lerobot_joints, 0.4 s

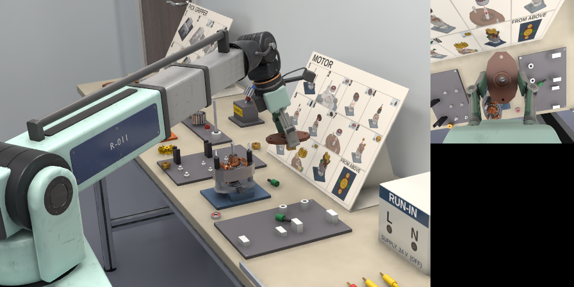R joints -34 93 126 126 -12 -80 -135, 706 392 139, 30 -5 -95, -17 -99 -1, 58. Torso joints 640. Base. Camera -27 -997 729, 34 87 -36, 92 -39 -6
{"j1.pos": -34.4, "j2.pos": 92.8, "j3.pos": 126.5, "j4.pos": 126.5, "j5.pos": -12.3, "j6.pos": -79.8, "j7.pos": -135.1, "grip.pos": 60, "t1.pos": 639.6, "forward.pos": 0.0, "left.pos": 0.0, "turn_left.pos": 0.0}

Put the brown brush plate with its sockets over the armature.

{"j1.pos": -38.8, "j2.pos": 96.6, "j3.pos": 111.2, "j4.pos": 111.2, "j5.pos": -11.9, "j6.pos": -83.3, "j7.pos": -136.8, "grip.pos": 50, "t1.pos": 639.6, "forward.pos": 0.0, "left.pos": 0.2, "turn_left.pos": 0.0}
